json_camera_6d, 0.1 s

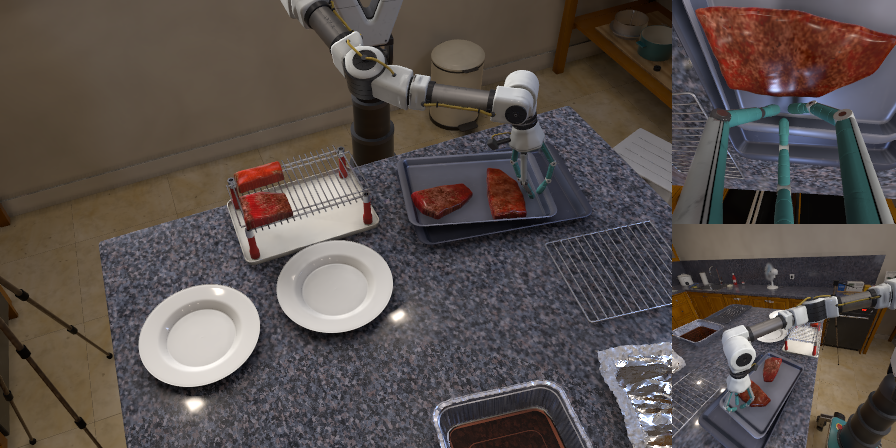R 502 -84 1723, 27 76 59, 43 -65 63, 14, tips 0 -13 200, 12 6 200, -11 6 199. Base. Camera 1258, -7 -68 -73
{"arm": {"position": [0.502, -0.084, 1.723], "rotation": [-0.858, -0.085, 0.506, 0.435, -0.645, 0.628], "gripper": 0.014, "thumb": [0.000, -0.013, 0.200], "index": [0.012, 0.006, 0.200], "middle": [-0.011, 0.006, 0.199]}, "base": [0.000, 0.000, 0.000]}

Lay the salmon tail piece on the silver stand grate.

{"arm": {"position": [0.514, -0.084, 1.724], "rotation": [-0.856, -0.079, 0.512, 0.435, -0.645, 0.628], "gripper": 0.018, "thumb": [0.000, -0.013, 0.199], "index": [0.015, 0.007, 0.201], "middle": [-0.014, 0.008, 0.200]}, "base": [0.000, 0.000, 0.000]}
